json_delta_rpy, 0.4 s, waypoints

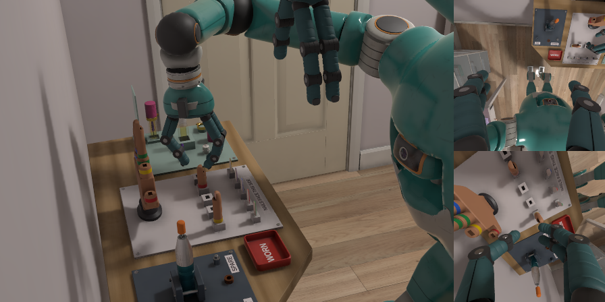R 506 -150 939, -5 4 -100, -91 42 6, 29, tips 0 -24 145, 12 22 146, -12 22 147. L 417 139 1208, 0 0 -100, 0 -100 0, 126, tips 0 75 145, 12 -74 147, -12 -74 147. Base. Camera 668 794 1484, -20 -85 -49, -97 25 -5

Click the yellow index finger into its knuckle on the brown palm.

{"right": {"position": {"x": -18.1, "y": 14.2, "z": -35.2}, "rotation": {"roll": -0.2, "pitch": 1.2, "yaw": 34.6}, "grip": 0.24, "thumb": {"thumb_x": 0.0, "thumb_y": -0.1, "thumb_z": 0.0}, "index": {"index_x": 0.0, "index_y": -0.1, "index_z": 0.1}, "middle": {"middle_x": 0.0, "middle_y": 0.7, "middle_z": 0.2}}, "left": {"position": {"x": -0.9, "y": 0.2, "z": 0.0}, "rotation": {"roll": 0.0, "pitch": -0.1, "yaw": 0.0}}, "base": {"forward": 0.3, "left": 0.2, "turn_left": 0.0}}
